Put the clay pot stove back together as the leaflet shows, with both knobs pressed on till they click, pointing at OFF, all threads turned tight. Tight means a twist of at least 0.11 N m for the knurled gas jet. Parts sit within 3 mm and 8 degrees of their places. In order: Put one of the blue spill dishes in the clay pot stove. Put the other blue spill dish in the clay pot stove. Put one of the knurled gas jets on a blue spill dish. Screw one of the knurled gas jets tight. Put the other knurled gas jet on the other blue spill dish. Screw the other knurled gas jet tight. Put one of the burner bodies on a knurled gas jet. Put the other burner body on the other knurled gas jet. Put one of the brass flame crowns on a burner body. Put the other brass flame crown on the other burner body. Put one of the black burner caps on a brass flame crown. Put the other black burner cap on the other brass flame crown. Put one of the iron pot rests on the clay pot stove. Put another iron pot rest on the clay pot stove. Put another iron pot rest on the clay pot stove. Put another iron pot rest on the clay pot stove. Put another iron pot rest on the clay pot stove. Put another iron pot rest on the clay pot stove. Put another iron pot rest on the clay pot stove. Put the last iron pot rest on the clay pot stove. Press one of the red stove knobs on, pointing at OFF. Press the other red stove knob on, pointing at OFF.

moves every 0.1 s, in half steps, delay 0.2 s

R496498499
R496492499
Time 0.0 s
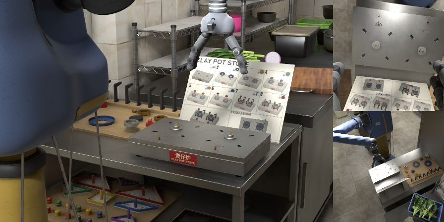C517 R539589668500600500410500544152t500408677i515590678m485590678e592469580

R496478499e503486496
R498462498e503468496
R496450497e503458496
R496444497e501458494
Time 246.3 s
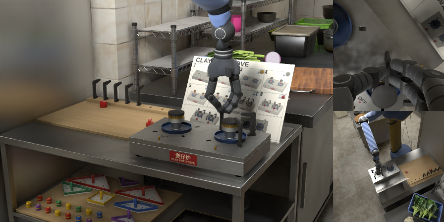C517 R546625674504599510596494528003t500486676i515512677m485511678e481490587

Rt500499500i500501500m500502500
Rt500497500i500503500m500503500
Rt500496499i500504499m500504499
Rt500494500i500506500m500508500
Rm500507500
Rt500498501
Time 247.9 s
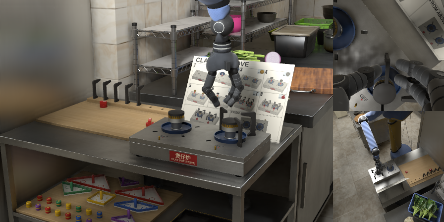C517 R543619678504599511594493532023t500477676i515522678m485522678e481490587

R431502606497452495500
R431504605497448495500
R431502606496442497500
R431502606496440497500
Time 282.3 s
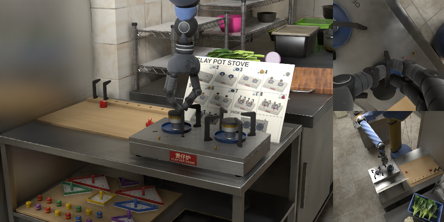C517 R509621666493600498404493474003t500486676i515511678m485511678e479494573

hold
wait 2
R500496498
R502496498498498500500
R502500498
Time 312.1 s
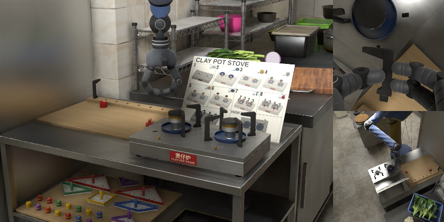C517 R494623704500600500400500490009t500483659i515514660m485514659e482497603

Rt500516489i500490495
hold
hold
hold
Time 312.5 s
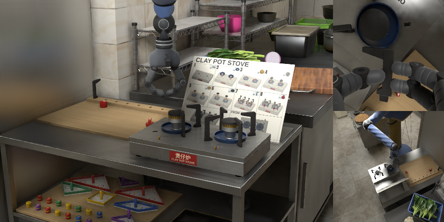C517 R495623703500600500400500491009t500483659i515514660m485514660e482497602

R515488466500502500500
R532484438500504500500
R540484423500506500500e494506436
R540484427500506498500e492510438
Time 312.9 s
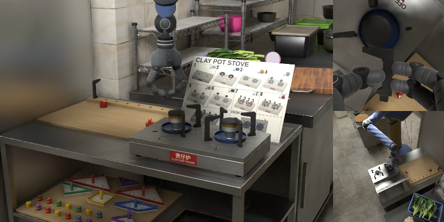C517 R499622696500600500400500492009t500483659i515514660m485514660e482497595

R541486430500504500500e493508444
R541486432500504500500e493504452
R539488429498506500500e491504452
R539486429500506500500
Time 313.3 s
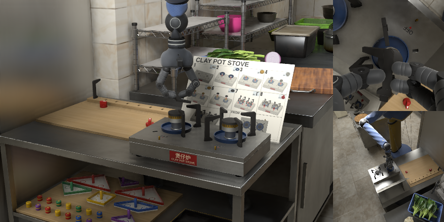C517 R509619679500600500400500496009t500483659i515514660m485514660e480499581

R542486426500506500500e492488458
R542486428e493472465
R539486429500504498500
R539488429498506498500e492462472
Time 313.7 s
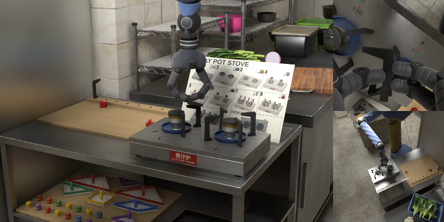C517 R519617663500600500400500500009t500483659i515514660m485514660e478497570

R541484432e494462477
R544486426498504500500e494472477
R542486426500504500500e491488470
R539488429500504498500e491492470
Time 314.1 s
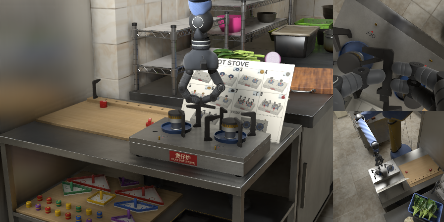C517 R528615649500600500400500503009t500483659i515514660m485514660e476490562

R540494427500504500500
R542498428500504500500
R539514433500504498500
R536528439
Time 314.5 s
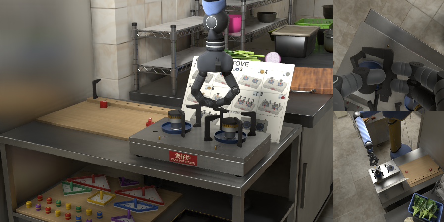C517 R537615635499600500400499506009t500483659i515514660m485514660e473488555

R531544446e503514507
R523558455498502500500e509520520
R517568468e513524530
R511570480500502498500
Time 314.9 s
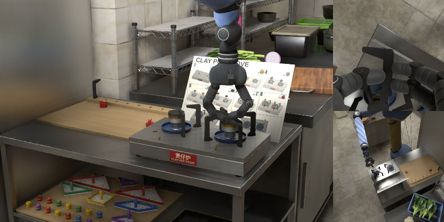C517 R544625623499600500400500507009t500483659i515514660m485514660e473490554

R504566486
R499558492
R499542496
R498528500
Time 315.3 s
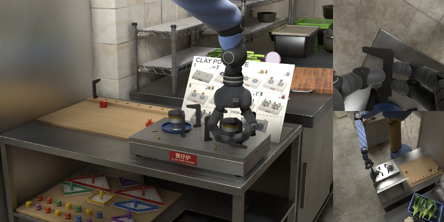C517 R546640620500600500400500508009t500483659i515514660m485514660e475493560

Re509516518
R496500499
hold
hold
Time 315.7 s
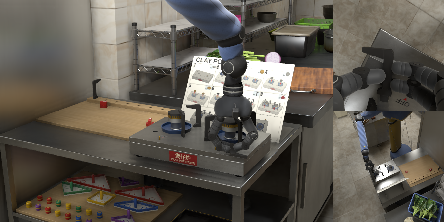C517 R546644620500600500400500508009t500483659i515514660m485514660e476495561

hold
hold
R498496502
R497498504
hold
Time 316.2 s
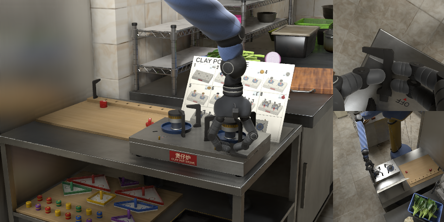C517 R546644620500600500400500508009t500483659i515514660m485514660e476495561

hold
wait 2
R496500499
R496502499t500516488i500490496m500489495
R498504500
